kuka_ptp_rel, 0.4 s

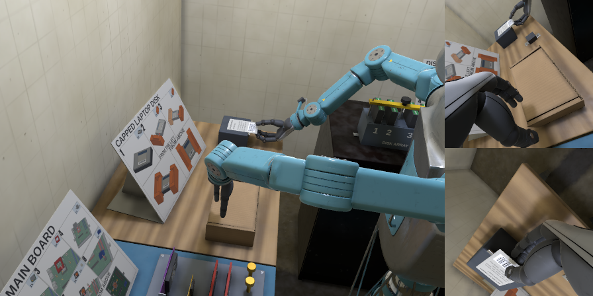R joints 86 60 -124 92 -15 -23 -66, 596 -382 75, 99 14 -1, -1 0 -100, 18, tips 16 30 125, 21 63 126, 4 63 125. L joints 109 23 -129 67 -42 44 133, 582 143 152, -7 16 -98, -37 91 17, 56, tips 15 -11 125, 21 -82 125, 4 -82 126. Torso joints 324. Base. Camera 389 929 939, 20 -78 -59, -95 -30 7

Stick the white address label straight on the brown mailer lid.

R: PTP_REL {A1 0.05, A2 -0.79, A3 0.06, A4 -1.07, A5 0.45, A6 0.45, A7 0.02}
R: GRIP(2.9)
R: SET_thumb({thumb_x -0.3, thumb_y 5.8, thumb_z 0.0})
R: SET_index({index_x 0.0, index_y -7.1, index_z 0.1})
R: SET_middle({middle_x 0.0, middle_y -6.0, middle_z 0.1})
L: PTP_REL {A1 -0.04, A2 -0.01, A3 0.02, A4 -0.08, A5 0.02, A6 0.04, A7 -0.05}
L: GRIP(56.5)
